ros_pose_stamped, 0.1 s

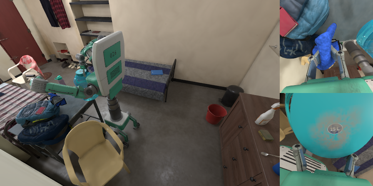R 302 3 1076, 1 0 -100, 42 -91 0, 93. L 456 399 990, -18 -3 -98, 11 -99 1, 11. Base. Camera -871 878 1867, 35 -67 -66, -90 -43 -4
right_pose: {position: {x: 0.3020, y: 0.0028, z: 1.0761}, orientation: {x: -0.977, y: -0.215, z: -0.005, w: 0.000}}
right_gripper: {position: 0.0927}
left_pose: {position: {x: 0.4557, y: 0.3994, z: 0.9895}, orientation: {x: 0.994, y: 0.056, z: -0.089, w: 0.009}}
left_gripper: {position: 0.0106}
base: {forward: 0.0000, left: 0.0000, turn_left: 0.000}

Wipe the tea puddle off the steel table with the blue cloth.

right_pose: {position: {x: 0.3055, y: 0.0044, z: 1.0689}, orientation: {x: -0.976, y: -0.217, z: 0.000, w: -0.001}}
right_gripper: {position: 0.0879}
left_pose: {position: {x: 0.4569, y: 0.4001, z: 0.9881}, orientation: {x: 0.994, y: 0.058, z: -0.090, w: 0.009}}
left_gripper: {position: 0.0060}
base: {forward: 0.0001, left: -0.0001, turn_left: 0.000}
